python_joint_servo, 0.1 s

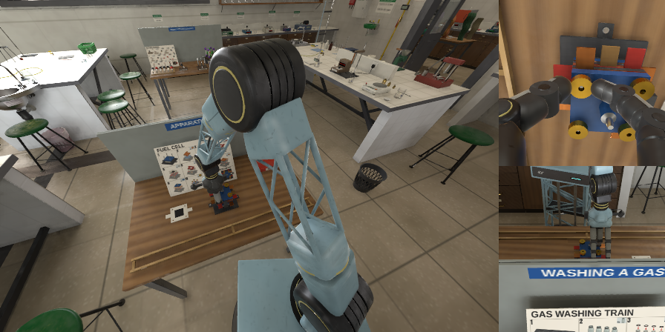R joints -38 31 0 117 0 32 18, 510 355 893, 0 0 -100, 94 33 0, 20, tips 0 -23 175, 30 124 158, 0 20 177, -30 123 158. Torso joints 492. Camera 20 201 1643, 69 -2 -73, -3 -100 0
arm.servo_j([-0.664, 0.537, 0.001, 2.047, 0.008, 0.557, 0.321])
arm.gripper.move(0.020)
arm.move_thumb(0.000, -0.023, 0.175)
arm.move_index(0.030, 0.124, 0.158)
arm.move_middle(0.000, 0.020, 0.177)
arm.move_ring(-0.030, 0.123, 0.158)
torso.move(0.492)

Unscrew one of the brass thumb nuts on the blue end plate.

arm.servo_j([-0.564, 0.538, 0.124, 2.050, -0.120, 0.555, -0.046])
arm.gripper.move(0.000)
arm.move_thumb(0.000, 0.004, 0.162)
arm.move_index(0.030, 0.116, 0.164)
arm.move_middle(0.000, -0.020, 0.155)
arm.move_ring(-0.030, 0.115, 0.164)
